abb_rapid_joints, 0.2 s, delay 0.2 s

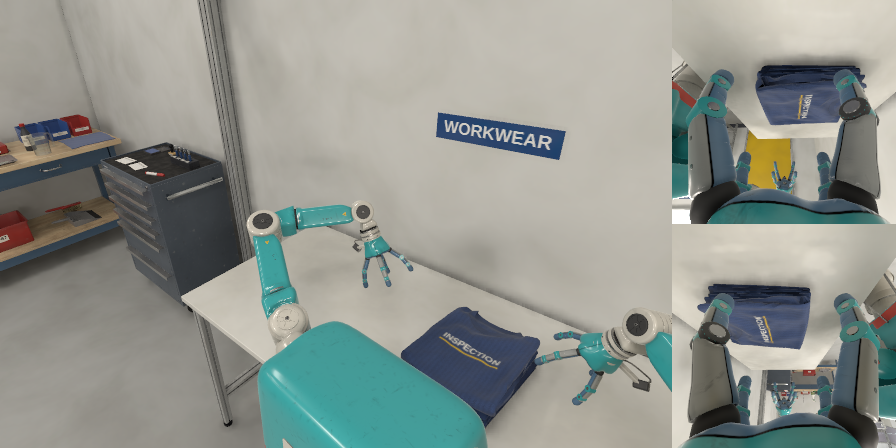R joints 95 84 -70 107 131 -76 -90, 425 -239 275, 1 51 -86, -71 61 35, 126, tips 0 -72 123, 72 0 123, 0 72 123, -71 0 123. L joints 110 88 -92 105 -43 74 78, 427 276 269, 0 -50 -87, 71 61 -35, 126, tips 0 72 123, 72 0 123, 0 -72 123, -72 0 123. Torso joints 376. Base. Camera -379 -365 1014, 60 64 -48, 71 -70 -4
T_ROB_R: MoveAbsJ [94.6,83.7,-69.8,107.0,130.8,-76.1,-89.8], vmax, fine, tool0;
T_ROB_R: g_MoveTo 126.1;
T_ROB_R: Set_thumb [0.0,-71.7,123.5];
T_ROB_R: Set_index [71.8,0.0,123.1];
T_ROB_R: Set_middle [0.0,71.8,123.0];
T_ROB_R: Set_ring [-71.4,0.0,123.2];
T_ROB_L: MoveAbsJ [109.5,87.9,-92.2,104.6,-42.8,73.9,78.4], vmax, fine, tool0;
T_ROB_L: g_MoveTo 126.1;
T_ROB_L: Set_thumb [0.0,71.6,123.3];
T_ROB_L: Set_index [71.7,0.0,122.8];
T_ROB_L: Set_middle [0.0,-71.8,122.9];
T_ROB_L: Set_ring [-71.9,0.0,122.8];
Set_torso [376.0];
Set_base [0.0,0.0,0.0];

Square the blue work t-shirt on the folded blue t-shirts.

Stop;
